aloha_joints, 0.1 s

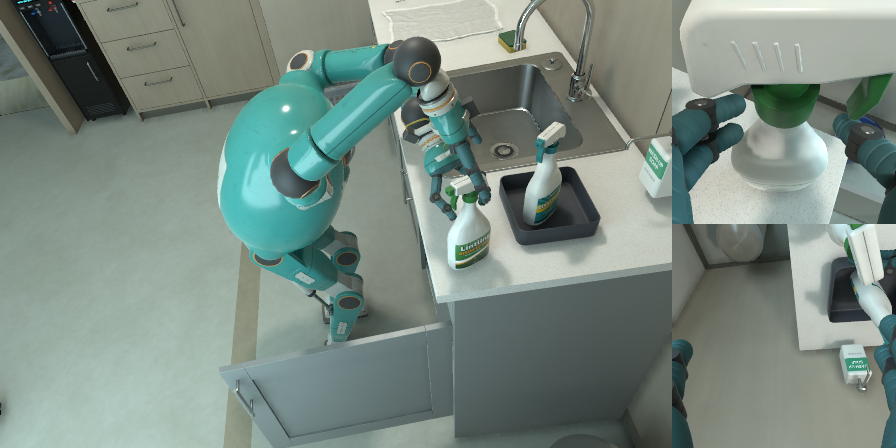R joints 38 136 12 68 -56 103 94, 410 -497 1296, 40 -6 -92, 8 100 -3, 126, tips 0 -75 146, 12 74 147, -12 74 147. L joints 135 5 -70 71 71 -49 131, 420 -400 1093, 32 -75 -57, -92 -39 0, 62, tips 0 44 146, 12 -34 146, -12 -37 147. Torso joints 401. Camera 225 -1185 1933, -8 68 -73, 98 -6 -17
[2.348, 0.081, -1.214, 1.236, 1.241, -0.852, 2.285, 0.49, 0.000, 0.044, 0.146, 0.012, -0.034, 0.146, -0.012, -0.037, 0.147, 0.664, 2.376, 0.213, 1.182, -0.969, 1.793, 1.636, 1.00, 0.000, -0.075, 0.146, 0.012, 0.074, 0.147, -0.012, 0.074, 0.147, 0.401]

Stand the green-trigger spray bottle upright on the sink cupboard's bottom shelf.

[2.348, 0.081, -1.214, 1.236, 1.241, -0.852, 2.285, 0.42, 0.000, 0.039, 0.146, 0.012, -0.029, 0.146, -0.012, -0.032, 0.147, 0.664, 2.376, 0.213, 1.182, -0.969, 1.793, 1.636, 1.00, 0.000, -0.075, 0.146, 0.012, 0.074, 0.147, -0.012, 0.074, 0.147, 0.401]
